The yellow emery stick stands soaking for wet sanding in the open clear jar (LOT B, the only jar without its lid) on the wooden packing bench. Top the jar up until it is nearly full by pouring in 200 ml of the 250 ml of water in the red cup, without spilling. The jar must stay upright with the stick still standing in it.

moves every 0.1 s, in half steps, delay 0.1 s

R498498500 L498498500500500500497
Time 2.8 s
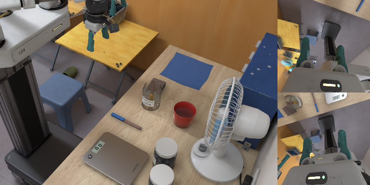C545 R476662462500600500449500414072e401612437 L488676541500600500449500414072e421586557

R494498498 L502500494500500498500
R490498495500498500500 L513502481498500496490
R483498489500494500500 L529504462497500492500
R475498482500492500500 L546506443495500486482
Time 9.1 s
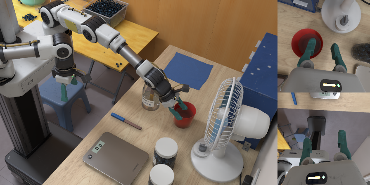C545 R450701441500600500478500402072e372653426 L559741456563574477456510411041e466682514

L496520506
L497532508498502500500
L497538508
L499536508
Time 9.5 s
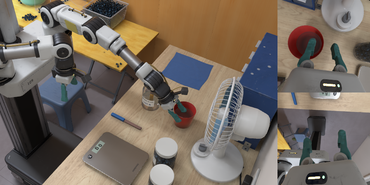C545 R450701441500600500478500402072e373653426 L559746457563574476455510411041e466683514

L500528506500500500489
L498518504
L498510504
L498504504
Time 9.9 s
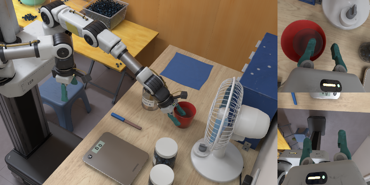C545 R451701441500600500478500402072e373653426 L559752457563574476455510411041e466687514

L498500504
hold
L498498502500500500470
hold
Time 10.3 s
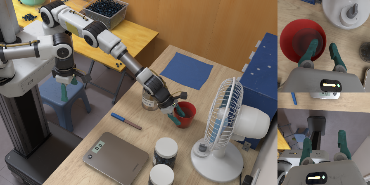C545 R450701441500600500478500402072e373653426 L559752457563574476455510411026e466688514

hold
L496498504
L496494504
L496488504
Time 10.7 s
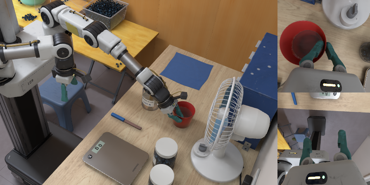C545 R450701441500600500478500402072e373653426 L559752457563574476455510411003e467688514

L494476502500500498500
L490462501500498498500
L482454501504494496500
L470444498508488495500
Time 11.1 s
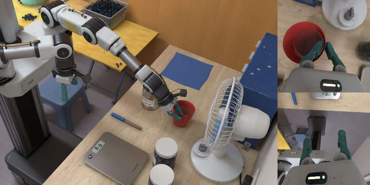C545 R451701441500600500478500402072e373653426 L558748457564574477456510411003e465684514

L460442495508480495500
L456444493508472495500
L454454493504468496500
L456460495498468498500
